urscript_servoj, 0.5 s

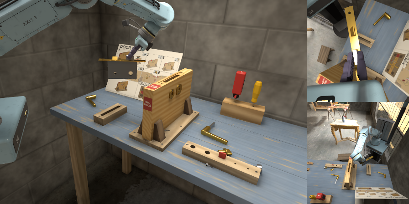R joints 2 53 24 60 -43 127 -8, 596 134 299, -59 19 -79, 31 95 -1, 9. Torso joints 577. Base. Camera 353 -684 486, 36 83 -42, 92 -38 5
servoj([0.0384, 0.9273, 0.4243, 1.0491, -0.7460, 2.2085, -0.1449])
rq_move(222)
set_torso([0.577])
set_base([0.000, 0.000, 0.0000])

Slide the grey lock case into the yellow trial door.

servoj([0.1258, 0.9073, 0.4119, 0.9934, -0.5724, 2.1528, 0.1264])
rq_move(255)
set_torso([0.579])
